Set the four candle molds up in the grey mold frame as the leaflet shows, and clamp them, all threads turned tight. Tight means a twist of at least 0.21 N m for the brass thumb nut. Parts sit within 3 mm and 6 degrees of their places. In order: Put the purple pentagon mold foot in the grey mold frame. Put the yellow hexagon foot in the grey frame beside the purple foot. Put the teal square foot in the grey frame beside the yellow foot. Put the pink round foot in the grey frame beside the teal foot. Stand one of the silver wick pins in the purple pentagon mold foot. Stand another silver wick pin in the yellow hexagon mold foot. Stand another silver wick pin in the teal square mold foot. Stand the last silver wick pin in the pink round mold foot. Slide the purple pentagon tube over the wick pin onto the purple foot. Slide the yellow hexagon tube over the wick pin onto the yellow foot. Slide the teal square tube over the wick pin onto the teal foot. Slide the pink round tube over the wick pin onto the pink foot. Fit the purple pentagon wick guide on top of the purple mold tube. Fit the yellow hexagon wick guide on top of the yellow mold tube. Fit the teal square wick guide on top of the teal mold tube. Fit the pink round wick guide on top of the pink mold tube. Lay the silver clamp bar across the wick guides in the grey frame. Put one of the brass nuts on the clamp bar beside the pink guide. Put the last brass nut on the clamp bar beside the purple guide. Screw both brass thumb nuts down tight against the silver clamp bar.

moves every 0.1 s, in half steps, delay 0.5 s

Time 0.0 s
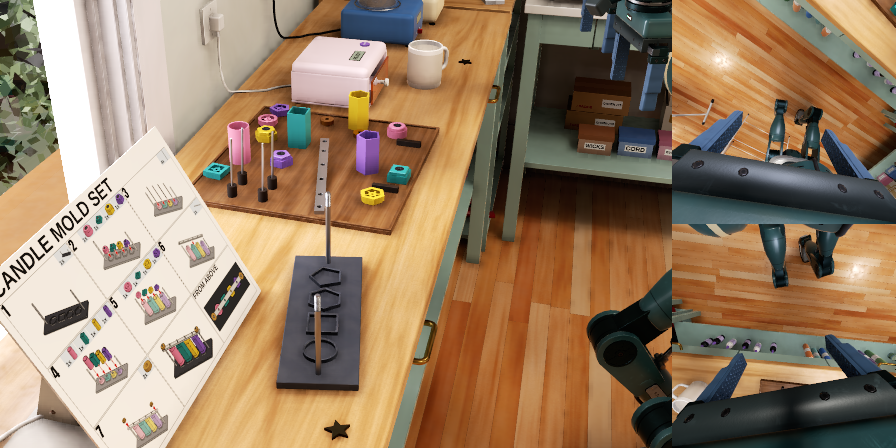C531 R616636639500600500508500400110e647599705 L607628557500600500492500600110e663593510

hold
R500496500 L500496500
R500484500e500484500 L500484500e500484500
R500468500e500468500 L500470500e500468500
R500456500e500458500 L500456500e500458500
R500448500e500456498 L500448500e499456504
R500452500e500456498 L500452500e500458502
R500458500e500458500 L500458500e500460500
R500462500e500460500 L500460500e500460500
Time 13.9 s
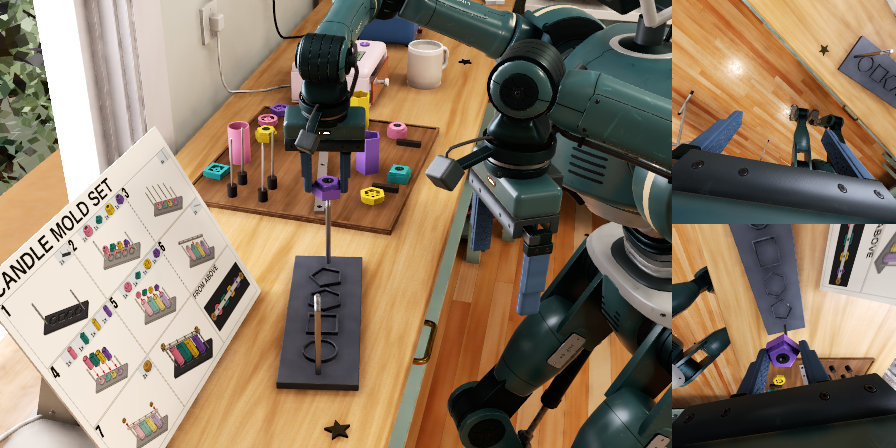C531 R492660531501598518400500504041e512601593 L539630438501600500476500597110e608595414

R500552500
R500528500
hold
hold
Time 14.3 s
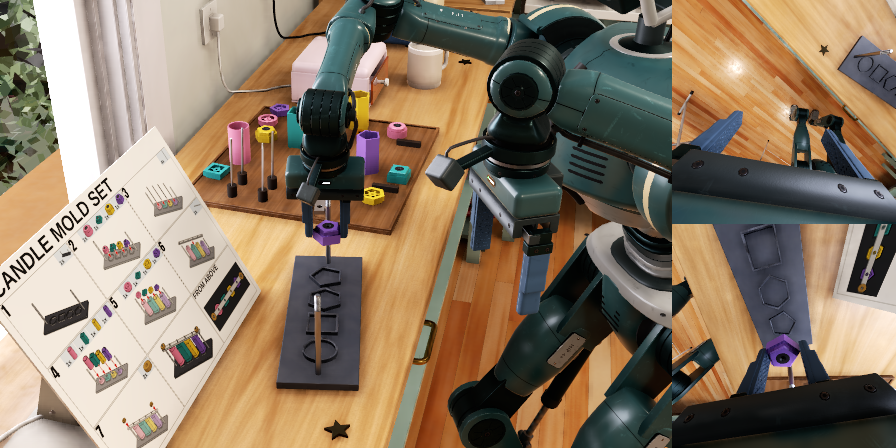C531 R493681531501598518400500504041e509610592 L539630438501600500476500597110e608595414

hold
hold
R498502500
R496506499498500500500
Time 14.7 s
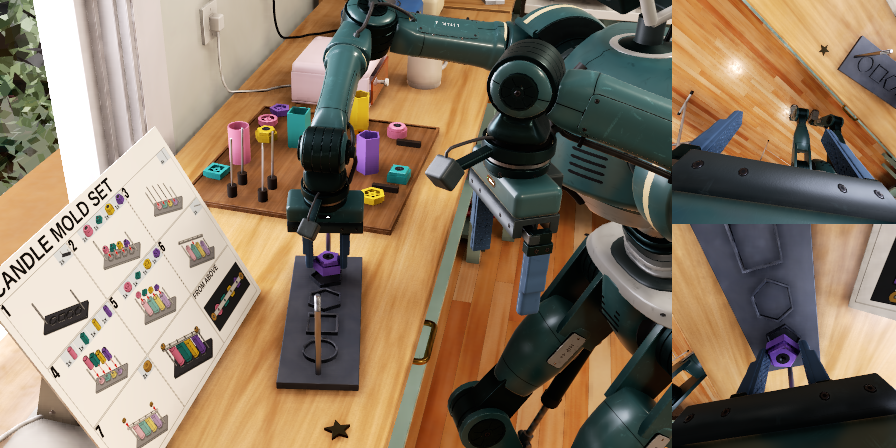C531 R493689531501598518400500504041e508614592 L539630438501600500476500597110e608595414

R496512497
R498514498
R500512500
R500510500
R500510500
R500510500
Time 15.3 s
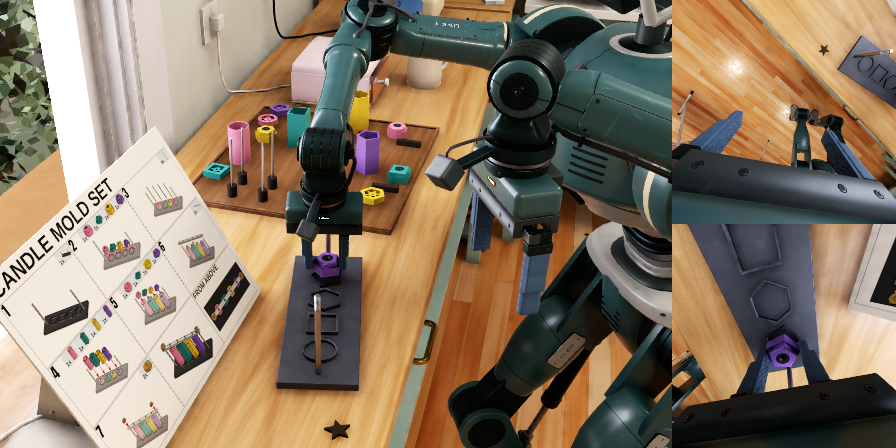C531 R492690531501598517400500504041e508615592 L539630438501600500476500597110e608595414

R500506500
hold
hold
R500504500500500500513
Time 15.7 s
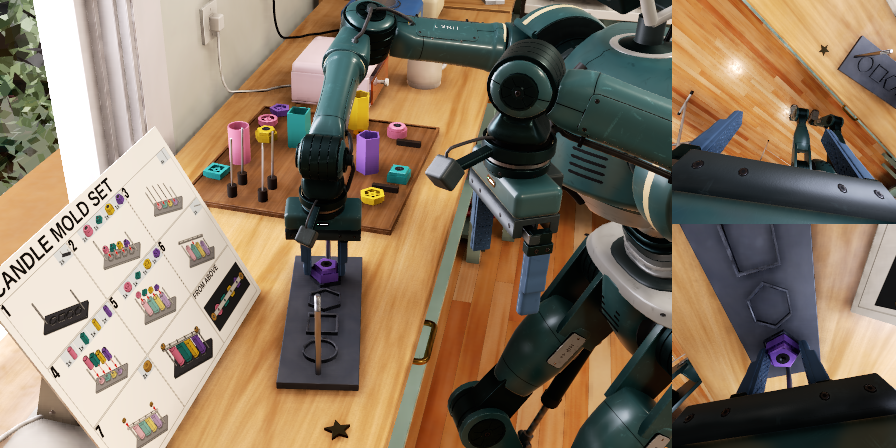C531 R492692531501598517400500504041e508616591 L539630438501600500476500597110e608595414

hold
hold
hold
hold
hold
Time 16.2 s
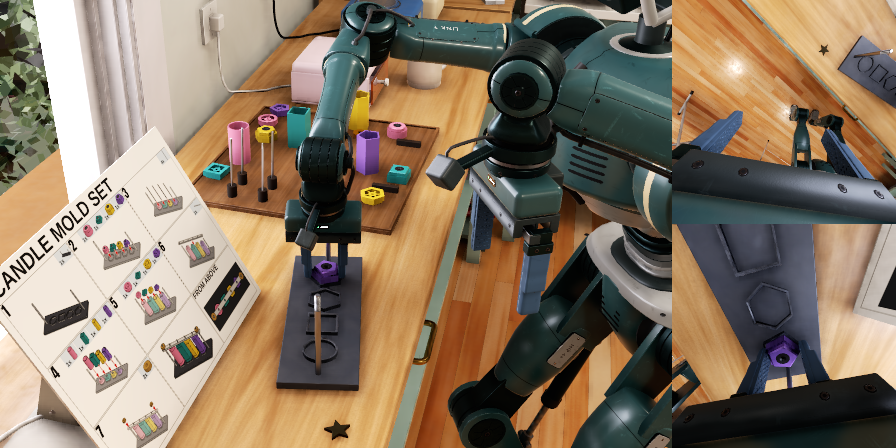C531 R492693531501598517400501504041e508616591 L539630438501600500476500597110e608595414

R500472500
R500442500
R500410500e511446508
R500390502e514440511
R498384510
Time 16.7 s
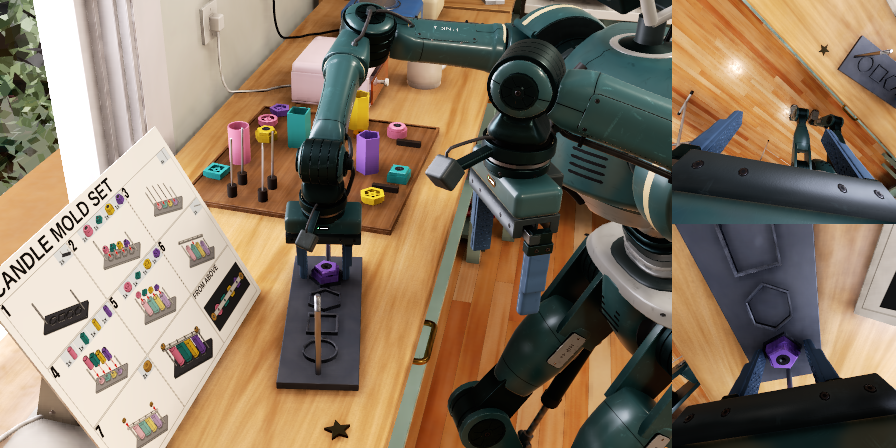C531 R492693531501598517400501504054e508616591 L539630438501600500476500597110e608595414

R495396524
R488426551498496500500
R480456580496494499503
R475482605496492499500
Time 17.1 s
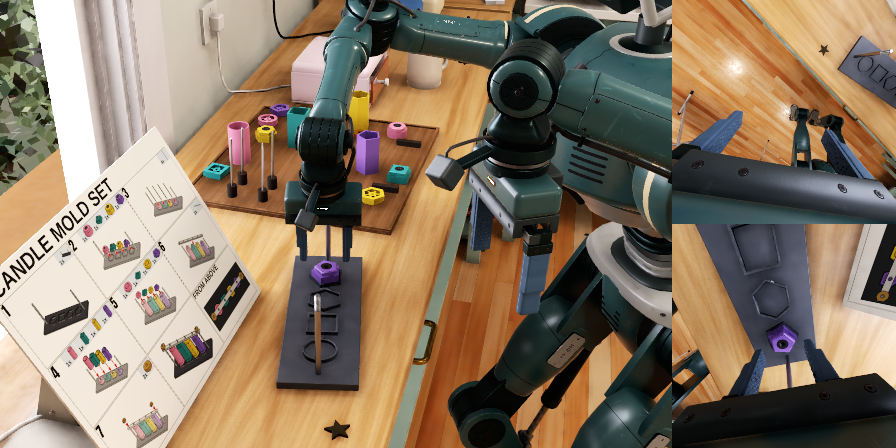C531 R492679531501599517400500504054e510607593 L539630438501600500476500597110e608595414

R471496617496490499500
R469502622496490499500e528510604
R469502622496490499500e534514596
R472500621496490499500e539518591
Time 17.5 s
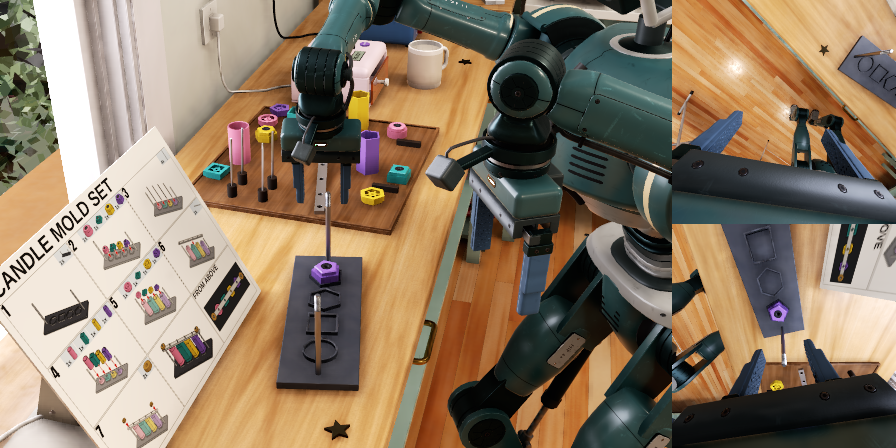C531 R490659539501599516400500502054e513600604 L539630438501600500476500597110e608595414

R470500620496492499500e541520582
R469500622496492499503e542522574
R469502622498490500500e544524566
R471502623498490500500e542524557
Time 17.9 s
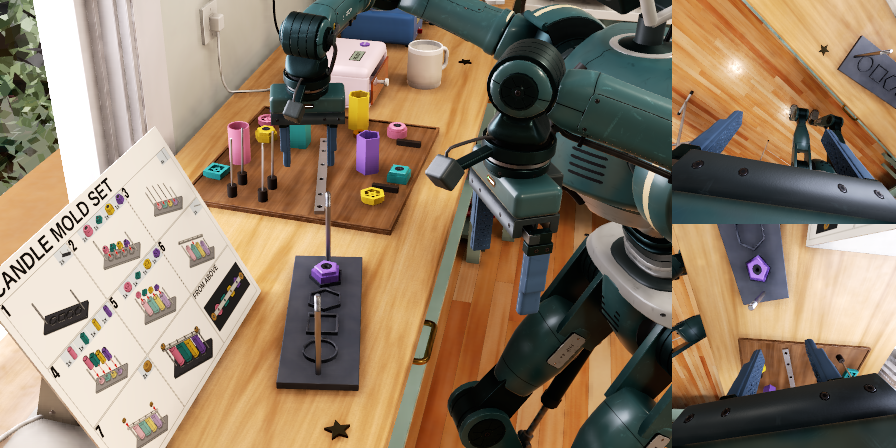C531 R483658568500599512400501494057e518602627 L539630438500600500476500597110e608595414

R469502622496490499500e539522549 L500500500
R470502620496490499500e535520540
R469500622496492499503e532520533
R469500622496492499500e524514523
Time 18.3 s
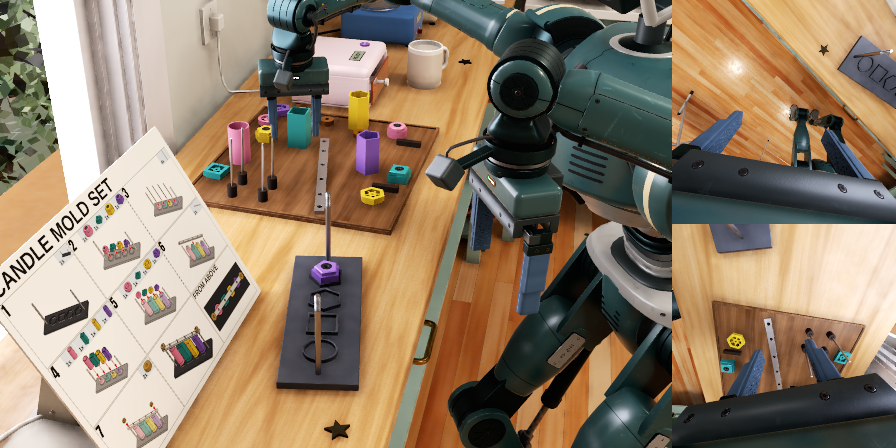C531 R477658591500600509401501488060e528607644 L539630438501600500476500597110e608595414

R470502620496490499500e517512516
R470500620496490501500e507506507
R471502617498490502500
R473512603498490502500
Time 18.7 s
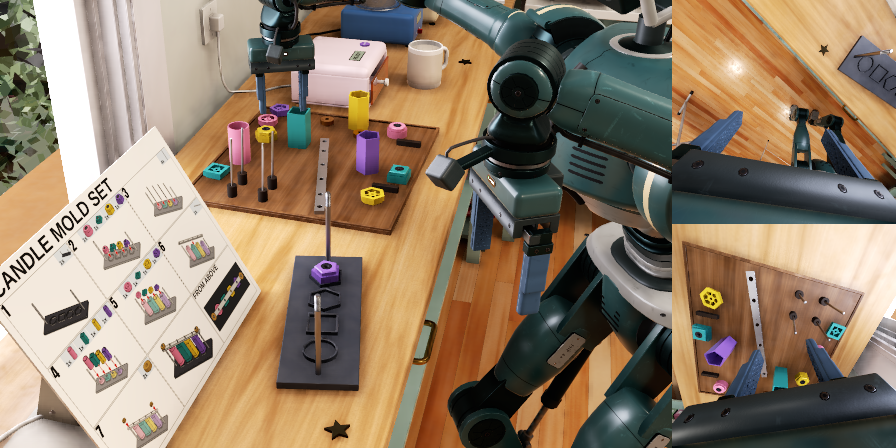C531 R470658621500600505402501480063e535612653 L539630438501600500476500597110e608595414

R478526581498492500500
R484550558
R489570535500498500500
R493582517
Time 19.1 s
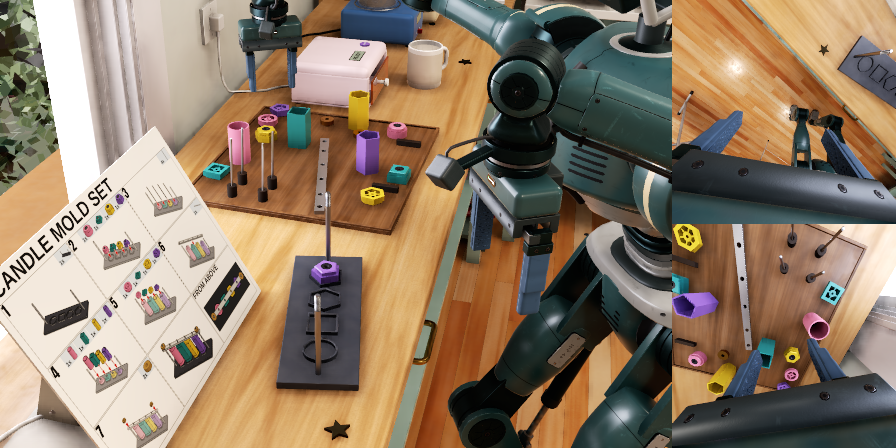C531 R463659647500600501404500473063e537614655 L539630438501600500476500597110e608595414

R495584503
R498572500
R500552498
R500526498
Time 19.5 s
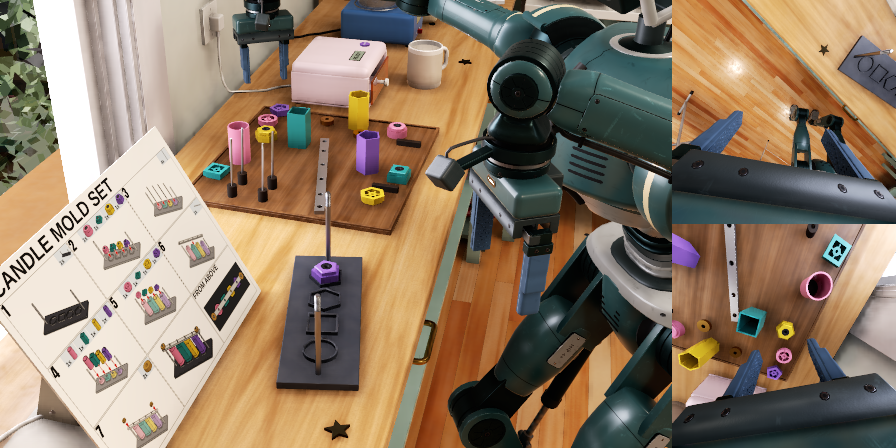C531 R460669661501600500405501470063e534617653 L539630438501600500476500597110e608595414

R500508500
hold
R500500500
hold
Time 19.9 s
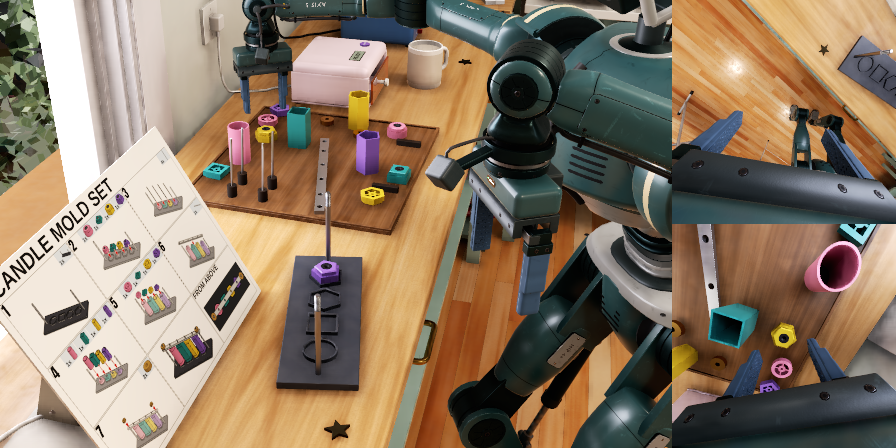C531 R460683662501600500405501469063e534622653 L539630438501600500476500597110e608595414

hold
R500514500
R500530500500498502494
R500534500
R500528500500500500497
R500524498
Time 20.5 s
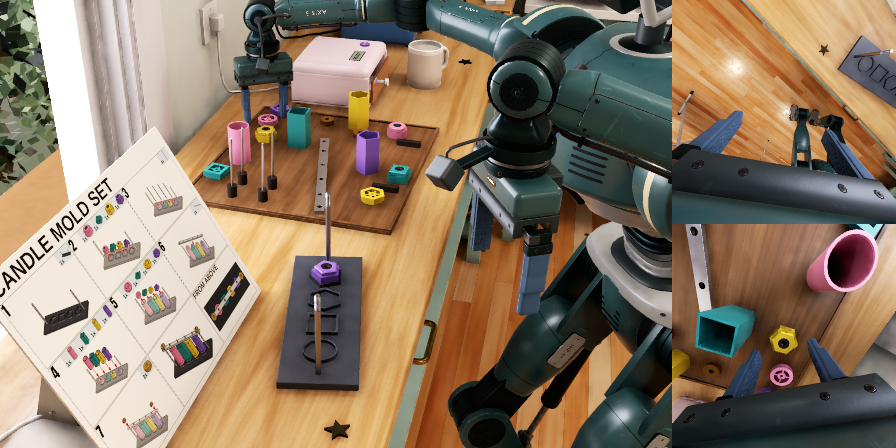C531 R460685662500600500405500469063e534623653 L539630438501600500476500597110e608595414

R500522498
R500514500
hold
hold
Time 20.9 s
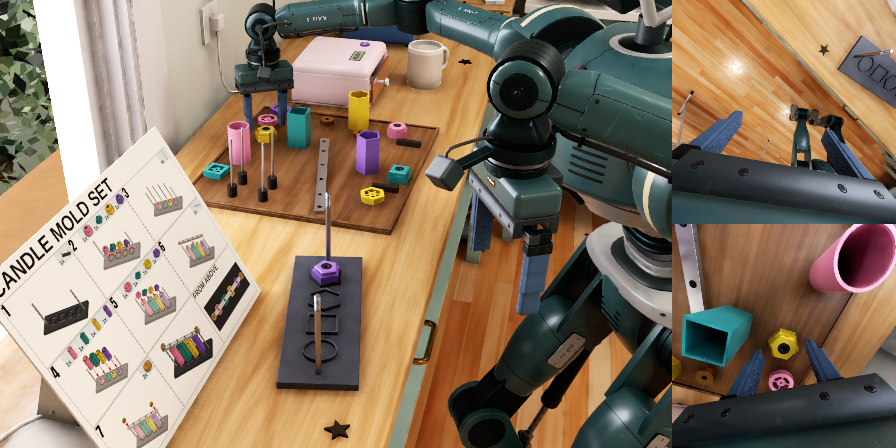C531 R460692662500600500405500469054e534625653 L539630438501600500476500597110e608595414

R500498500500500500475
hold
R500500500
hold
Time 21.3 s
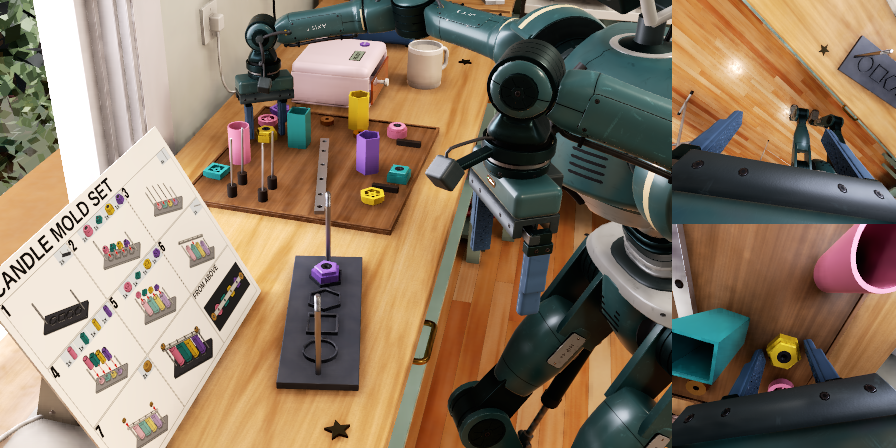C531 R460695661500600500405500469054e533626653 L539630438501600500476500597110e608595414

hold
hold
R500472500
R500440500e505474503
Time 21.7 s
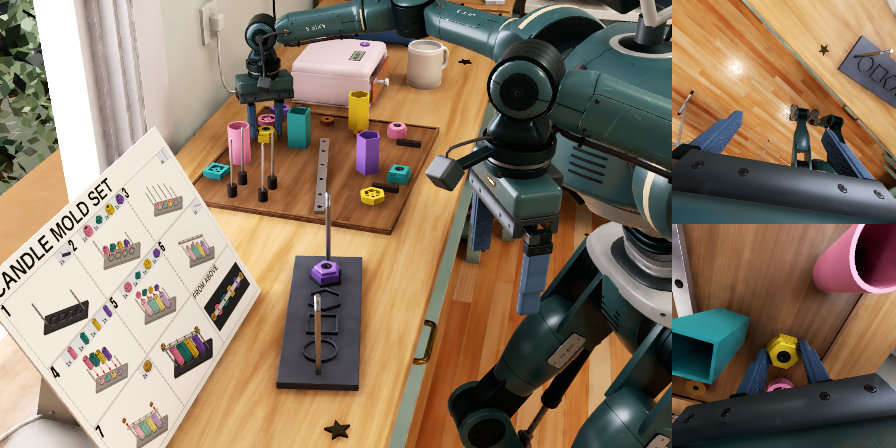C531 R460694661500600500405500469040e533626653 L539630438501600500476500597110e608595414

R500406500
R501386496
R507392477
R512412451
R518444420502506500500
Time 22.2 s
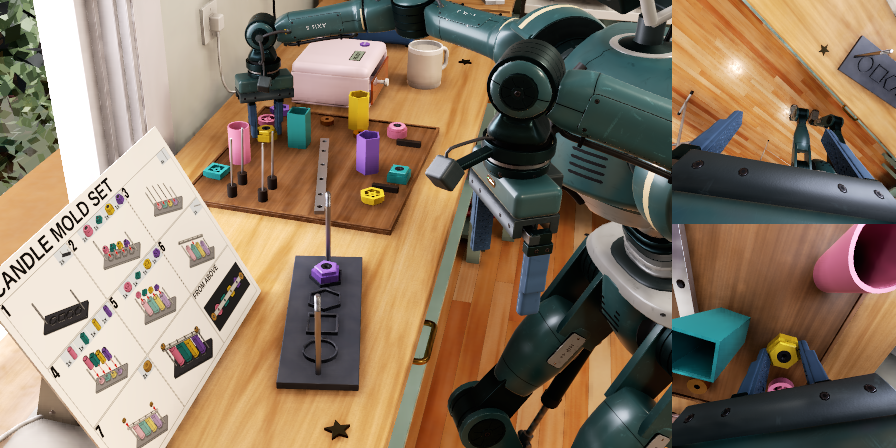C531 R460688661500600500405500469040e534623654 L539630438501600500476500597110e608595414

R523470394500510500500
R526484379500510498500e506490501
R527490373498510498500e495486493
R528492371498510500500e488486487
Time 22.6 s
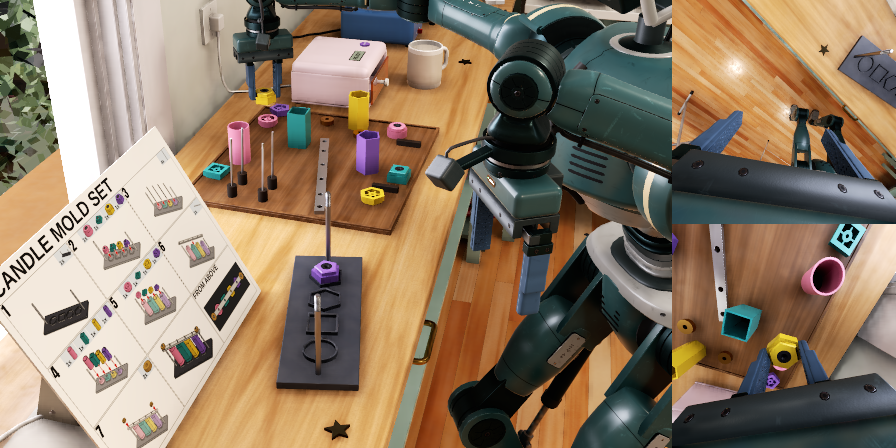C531 R460668658500600500405500469040e536616655 L539630438501600500476500597110e608595414

R528492371498508500500e480486480
R528492371500508500500e473482472
R526492369500508500500
R526492369498510498500
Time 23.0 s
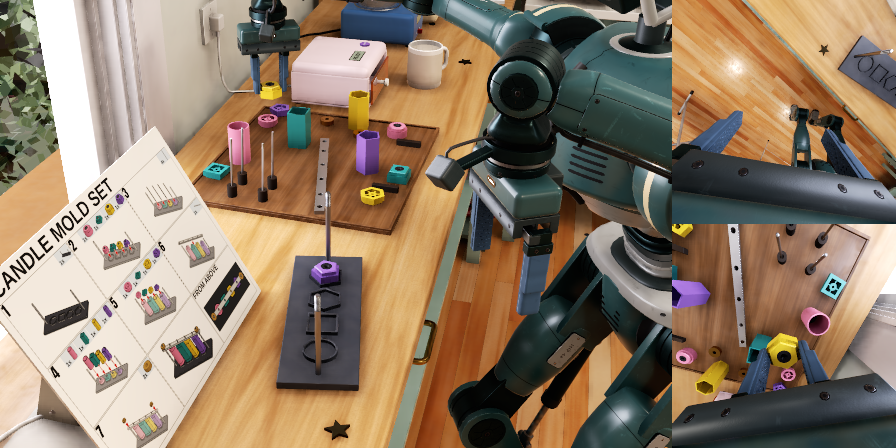C531 R466661631500600501403500476040e537614655 L539630438501600500476500597110e608595414

R528494371498510498500
R527492373498508500500e459474441
R527490373500508500500e459470431
R528490371500508500500e458476422
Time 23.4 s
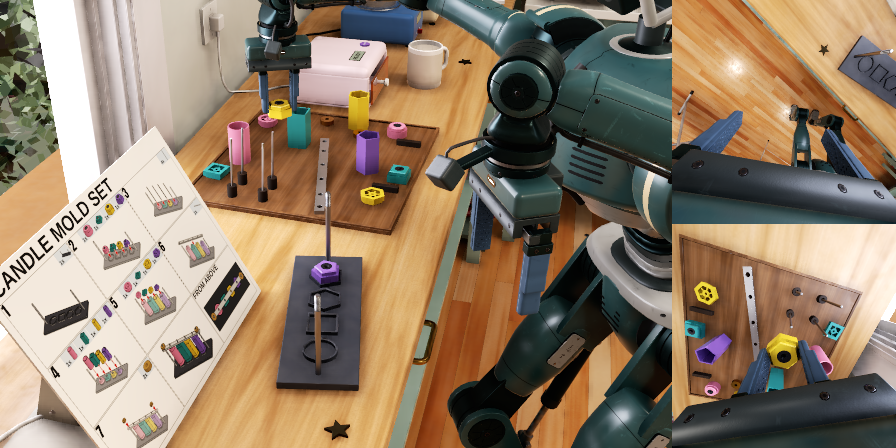C531 R472659607499600501402499482040e532610649 L539630438501600500476500597110e608595414

R528492371498508500500e462478417
R527492373498510500500e465480409
R527490373500510500500e471480402
R527492373500508500500e478482398
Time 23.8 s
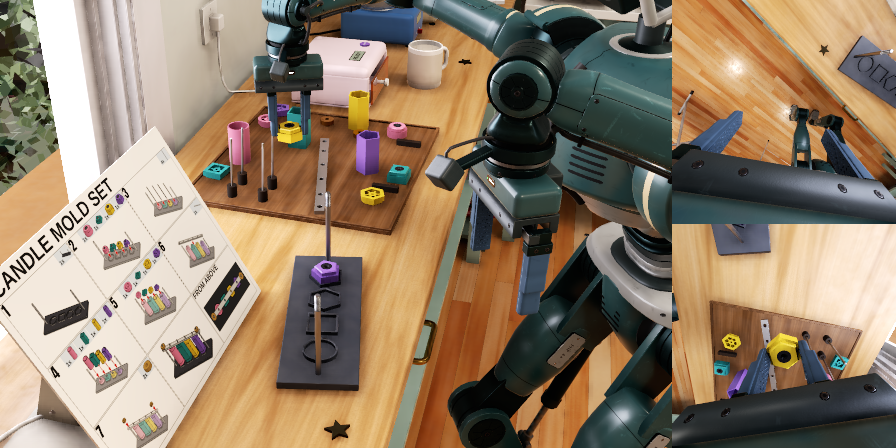C531 R478658579500600501401500488040e522605636 L539630438501600500476500597110e608595414

R527492373500508500500
R525498385500510502500
R522512400498510502500
R517538426
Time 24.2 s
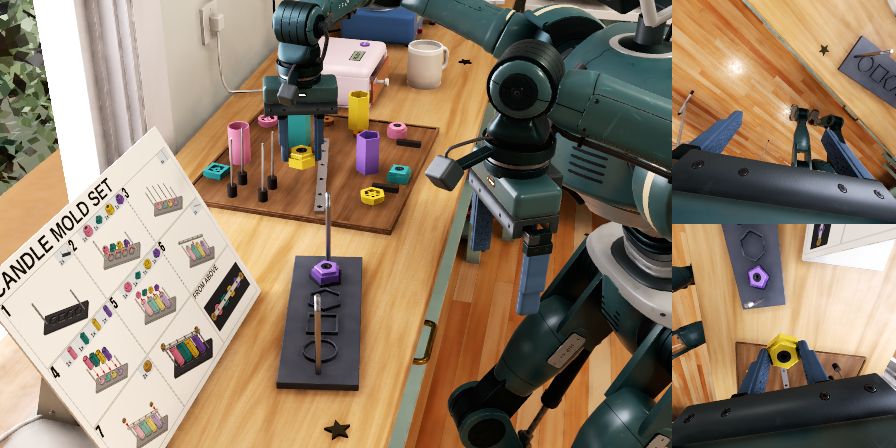C531 R484656551500600501400500496040e515600616 L539630438501600500476500597110e608595414

R510562451
R505580476
R499588494500500500500
R500590500
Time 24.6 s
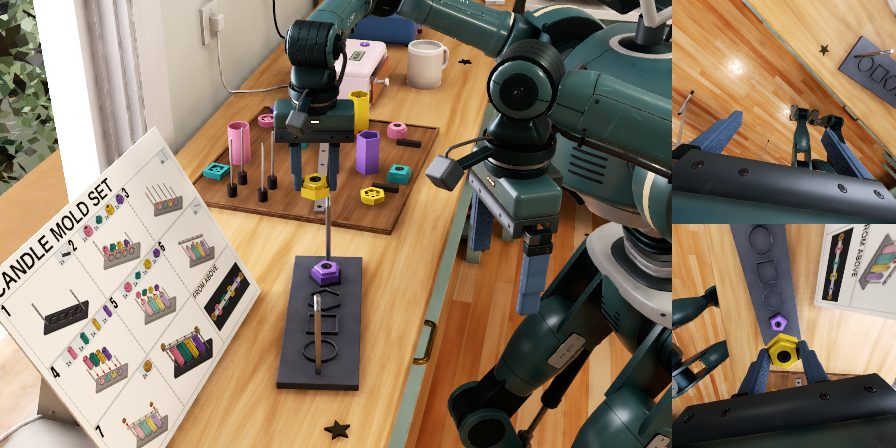C531 R490656523500600502400500503040e512599594 L539630438501600500476500597110e608595414

R500588502e491536492
R500574502
R500554500
R500530500
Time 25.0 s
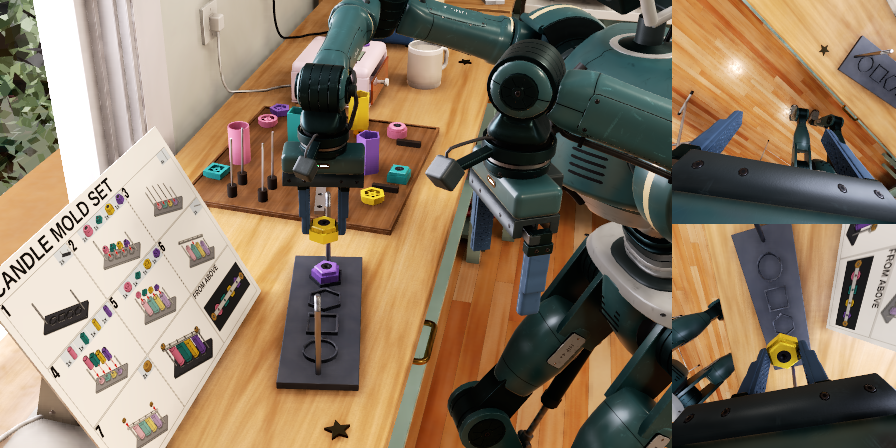C531 R492669516500600501400500504040e510607587 L539630438501600500476500597110e608595414

hold
hold
hold
hold
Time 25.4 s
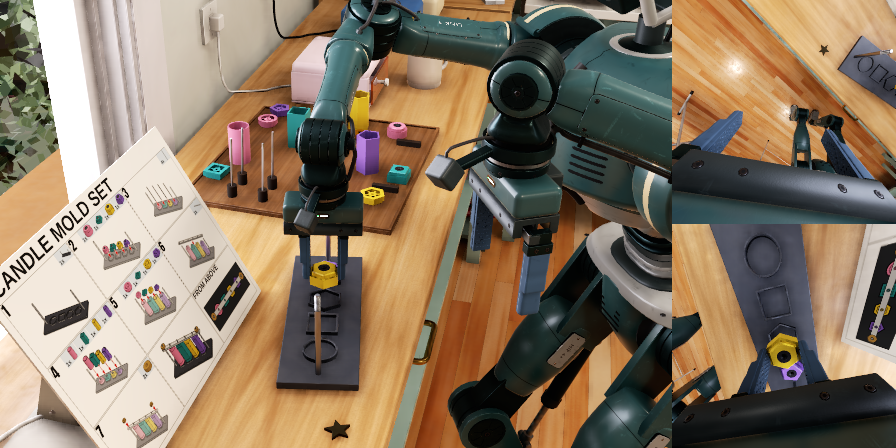C531 R492687516500600501400500504040e509614586 L539630438501600500476500597110e608595414

R500504502
R500508502498500500500
R502512502
R500512500
R500512500
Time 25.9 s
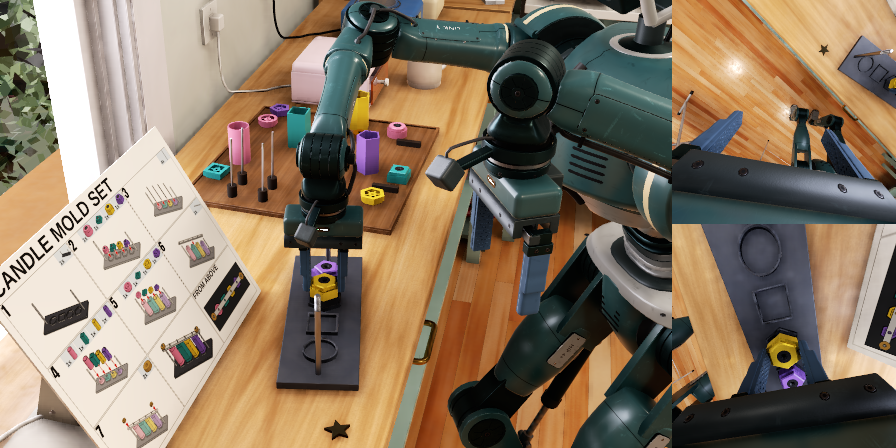C531 R492689516500600501400500504040e509614586 L539630438501600500476500597110e608595414

R500512500
R500510500
R500512500
hold
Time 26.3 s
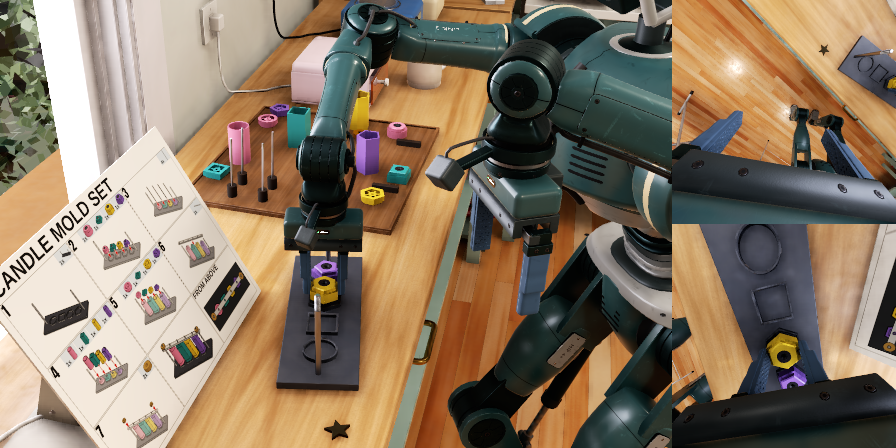C531 R492691516500600500400500504040e508616587 L539630438501600500476500597110e608595414

hold
hold
R500506500500500500513
hold
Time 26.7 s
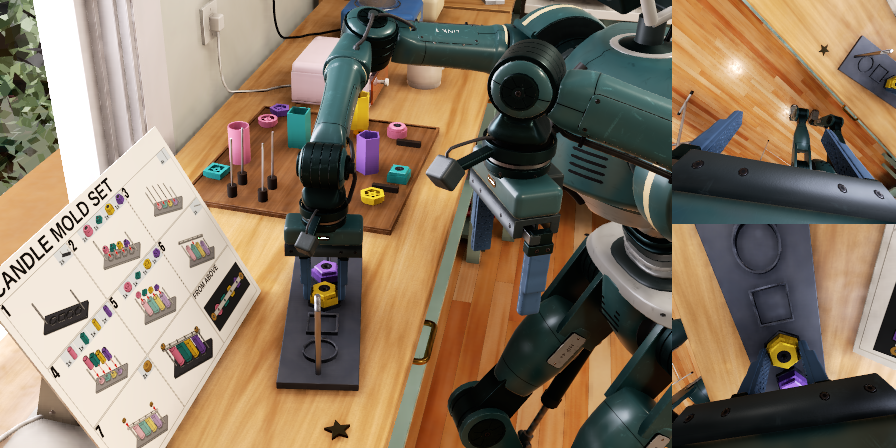C531 R492693516500600500400500504040e508617586 L539630438500600500476500597110e608595414

hold
R500500500
hold
hold
hold
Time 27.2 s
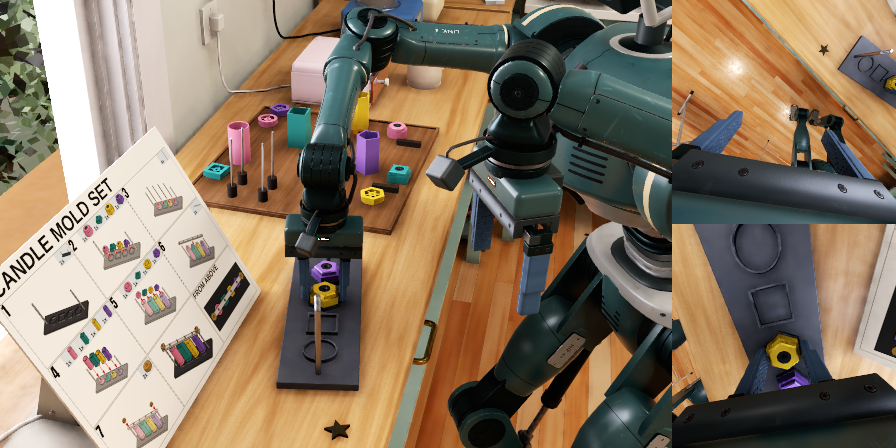C531 R492694516500600500400500504053e508617587 L539630438501600500476500597110e608595414

R500470500
R500436500
R502402500
R502380502
R503374507
R505382513
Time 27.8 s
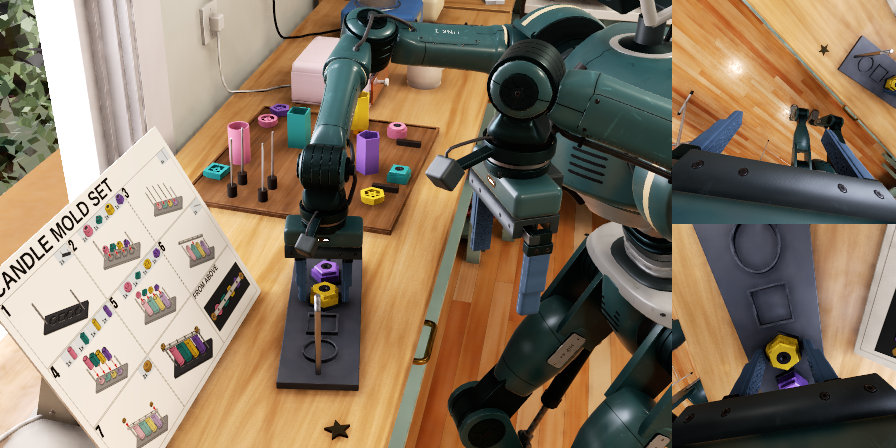C531 R492691516500600500400500504053e508616587 L539630438501600500476500597110e608595414

R513414537500490498500e515454538
R520450563498480498503
R531486592496466497500
R537506611495454495500
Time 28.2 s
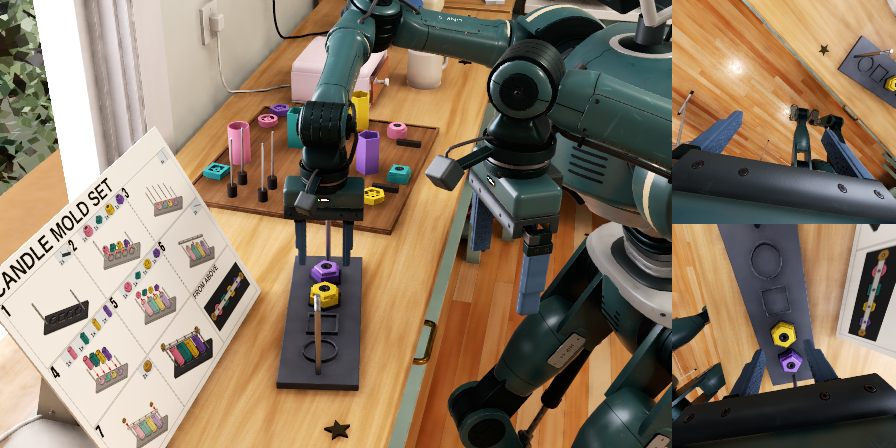C531 R492671517500600500400500504053e511604590 L539630438501600500476500597110e608595414

R541518622495450495500
R544520627495450495500
R544520627495452495500e548536628
R544520627497454495503e561536622
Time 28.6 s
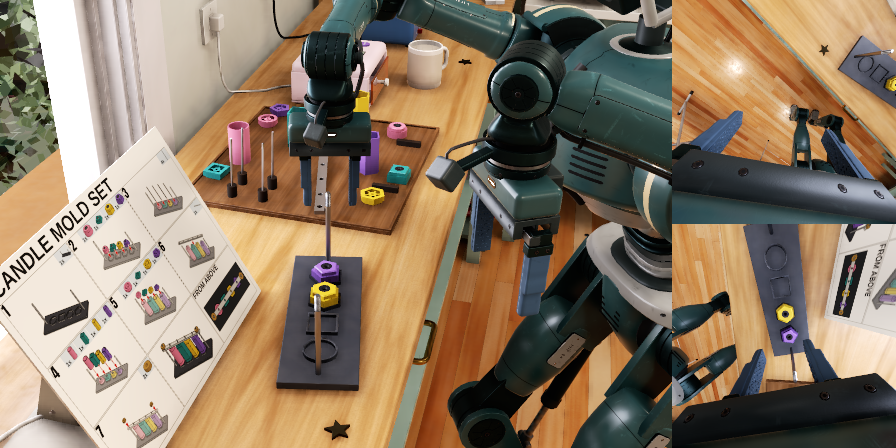C531 R495654527500600499400500494056e513598604 L539630438501600500476500597110e608595414

R544520629497454495500e575538615
R544520629495452495500
R546520629495452493500
R546520627497452493500
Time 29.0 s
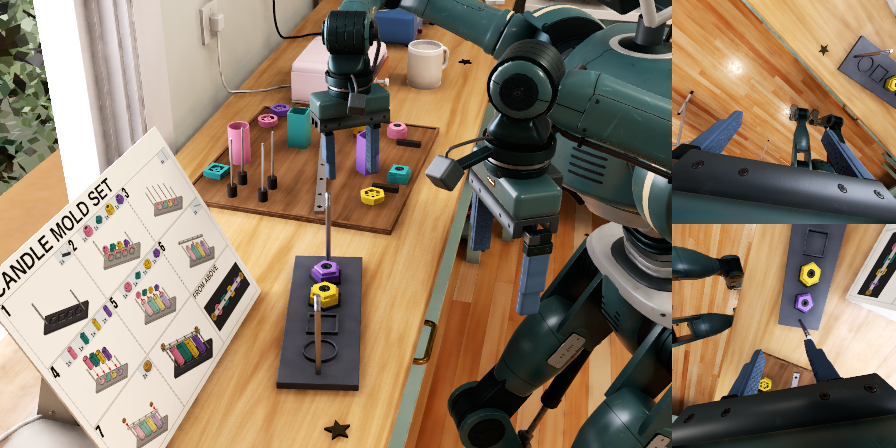C531 R504658553504600495409502458056e520605633 L539630438501600500476500597110e608595414

R543520623497450495500
R540520616495448495503
R533528598497458495500
R525540578499472496500
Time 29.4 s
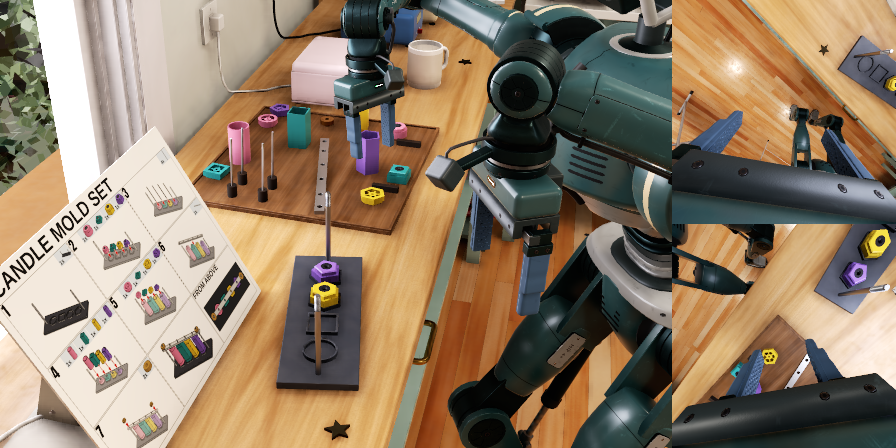C531 R514661581509599493429501429059e539615657 L539630438501600500476500597110e608595414

R518562555500486498500
R511578535
R505574515
R501556504
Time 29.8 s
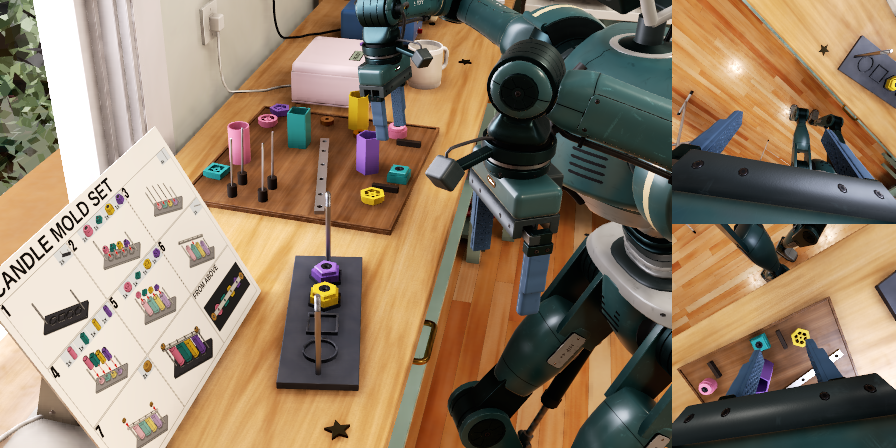C531 R523665606515599493459500409062e562626669 L539630438501600500476500597110e608595414

R500530500
R500510500500500500500
hold
hold
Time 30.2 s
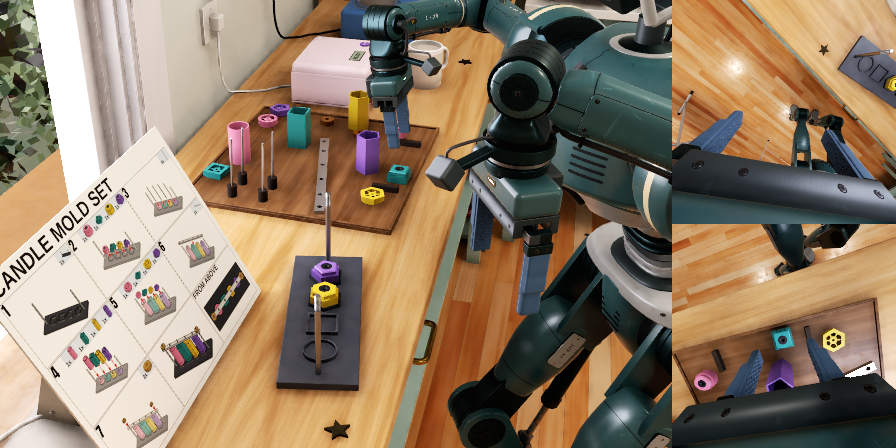C531 R526681617516598494468500405062e572630671 L539630438501600500476500597110e608595414

hold
R500514500500498500497
R500528500502496500493
R500532500
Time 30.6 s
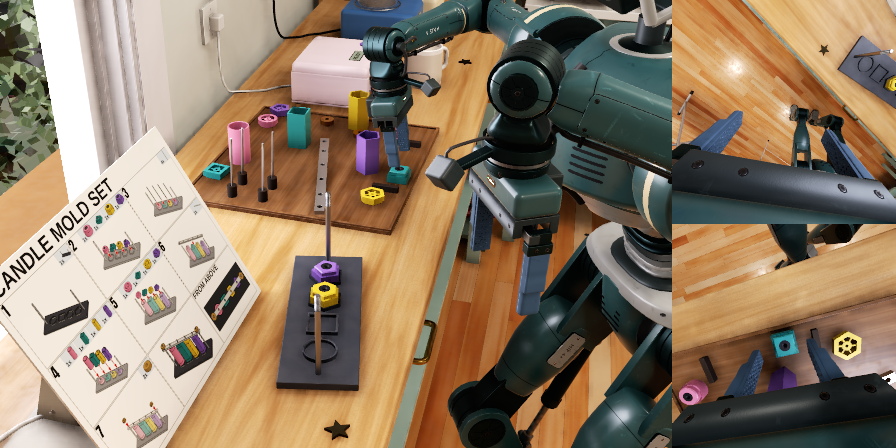C531 R526685617516598494468500405062e572629672 L539630438501600500476500597110e608595414

R500528500500498500496e500506498
R500526498
R498522500
R500514500
hold
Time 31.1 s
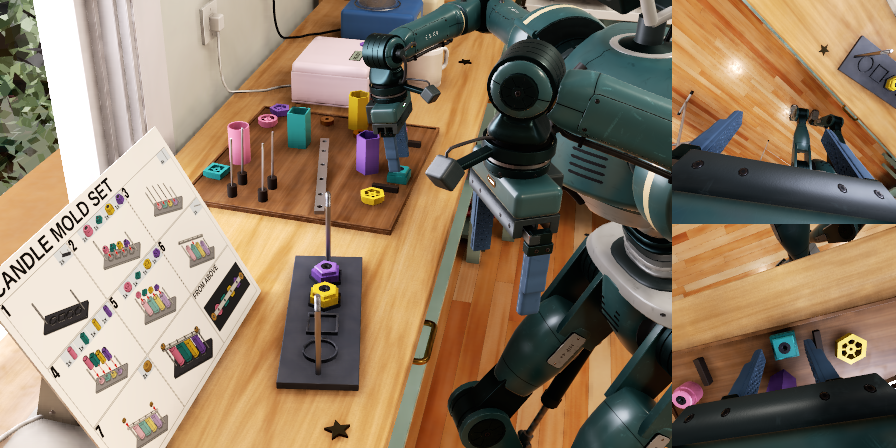C531 R526690617517599495469501405051e571629671 L539630438501600500476500597110e608595414

hold
R500498500500500500475
hold
R500500500
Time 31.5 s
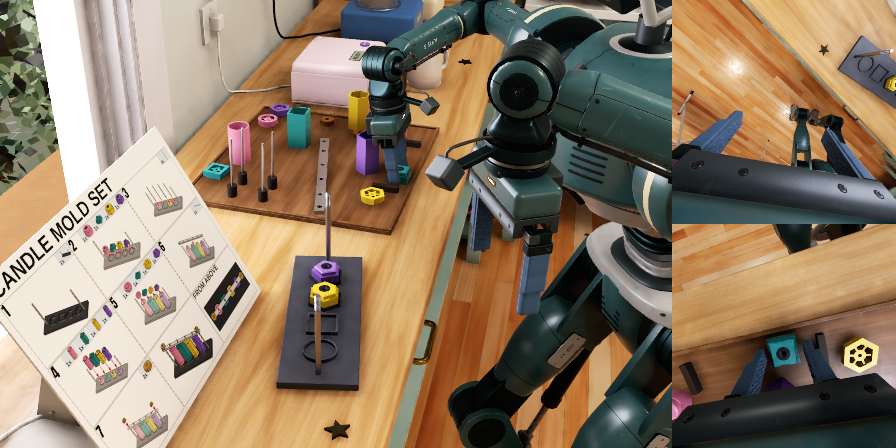C531 R526694617517598495470500405051e570630671 L539630438501600500476500597110e608595414

hold
hold
hold
hold
hold
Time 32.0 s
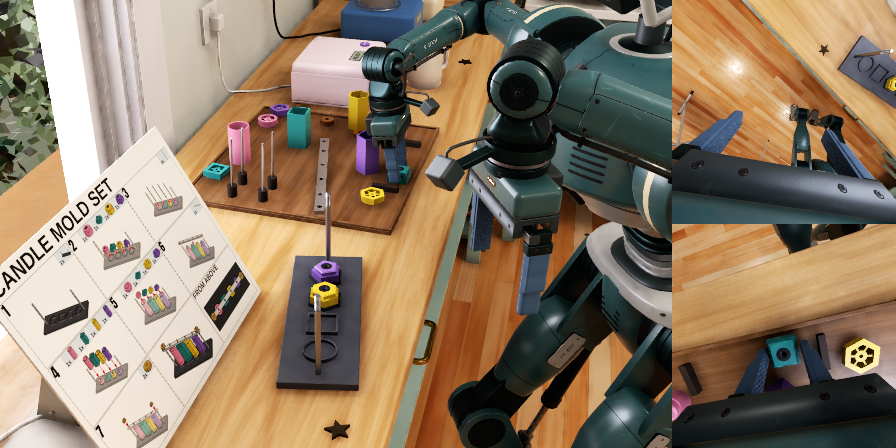C531 R526694617517598495470500405038e570630671 L539630438501600500476500597110e608595414

R500472500
R500438498
R498408491
R494394478500502500500
R487410453500514500500
R478436424500526498500
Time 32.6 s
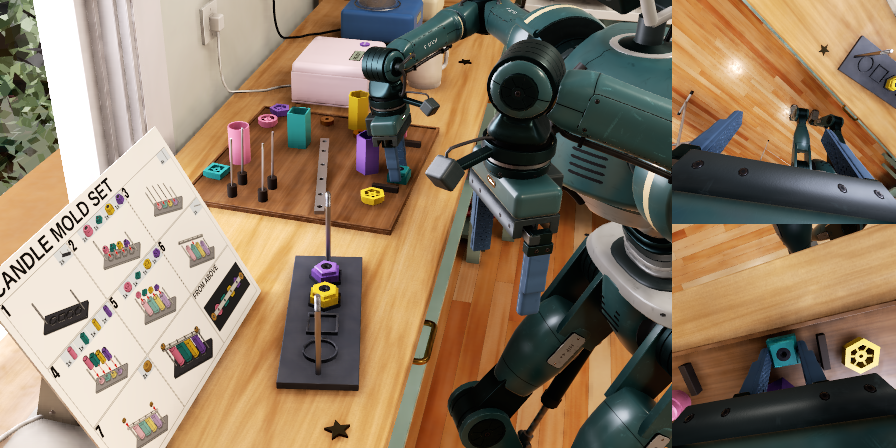C531 R526692617517598495470500405037e571630671 L539630438501600500476500597110e608595414

R469458398500536498500
R463470380500540500500e390452449
R462474372498542502500e394444436
R460474372498542502500
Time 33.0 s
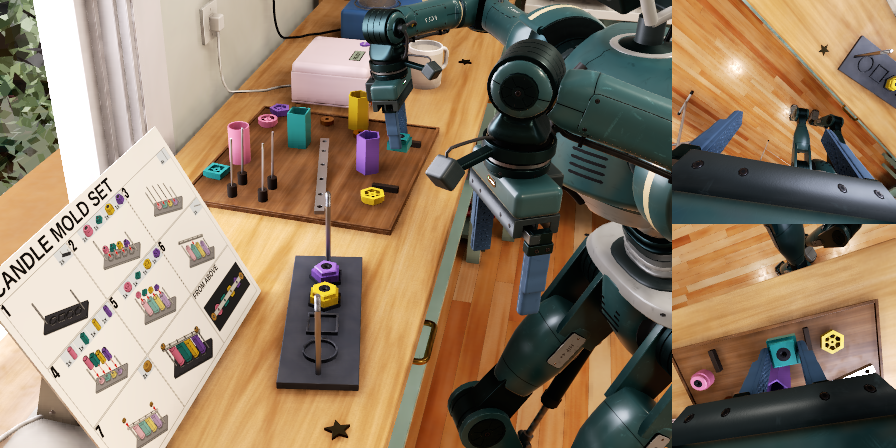C531 R525672611515599494466500406037e565628670 L539630438501600500476500597110e608595414

R460474372498542502500
R460476372498542502500
R460476372498542502500e427456398
R460474372498542500500e438456394
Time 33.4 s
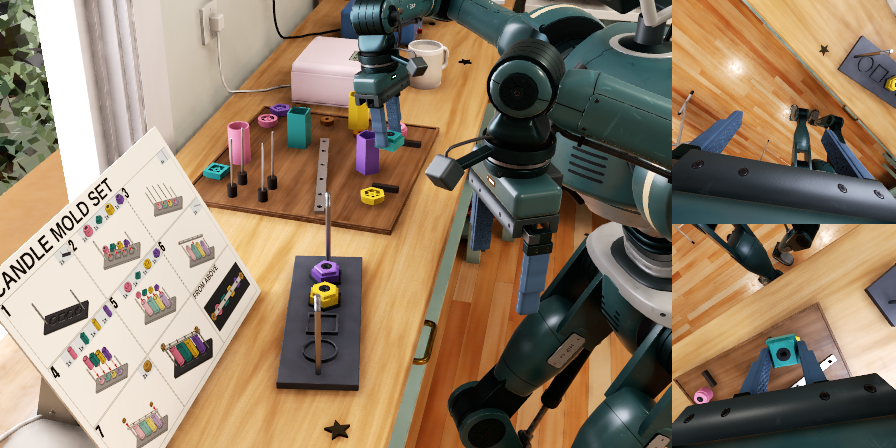C531 R517664587514599491441501419037e542617659 L539630438501600500476500597110e608595414

R460474372498542502500e449460388
R460476372500542502500
R460476372500542502500
R460476374498542502500
